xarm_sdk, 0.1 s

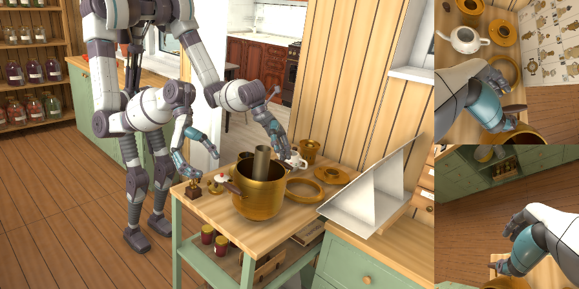R 782 -331 234, 82 24 -52, -12 -82 -56, 54, tips 22 21 153, 34 95 154, 9 95 154. L 850 -3 184, 66 -53 -54, -8 -76 64, 54, tips 21 -21 153, 34 -95 154, 9 -95 154. Base. Camera 1365 -956 708, -59 68 -43, 74 67 5
right.set_servo_cartesian([781.9, -330.7, 234.2, -132.8, -39.9, -43.2])
right.set_gripper_position(385)
right.move_thumb(21.6, 21.0, 153.3)
right.move_index(33.6, 95.3, 154.4)
right.move_middle(8.9, 95.3, 154.4)
left.set_servo_cartesian([849.9, -2.6, 184.5, 129.9, -32.9, 26.8])
left.set_gripper_position(385)
left.move_thumb(21.2, -20.8, 153.0)
left.move_index(33.8, -94.8, 154.4)
left.move_middle(8.8, -95.4, 154.2)
base.move(0.0, 0.0, 0.0)

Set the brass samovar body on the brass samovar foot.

right.set_servo_cartesian([809.6, -308.6, 200.0, -130.3, -35.0, -40.3])
right.set_gripper_position(384)
right.move_thumb(21.6, 21.2, 153.3)
right.move_index(33.5, 95.4, 154.4)
right.move_middle(8.8, 94.7, 154.5)
left.set_servo_cartesian([849.7, -1.7, 183.8, 129.9, -33.0, 26.7])
left.move_thumb(21.3, -20.9, 152.8)
left.move_index(33.7, -94.9, 154.3)
left.move_middle(8.8, -95.5, 154.0)
base.move(0.1, -0.1, 0.0)
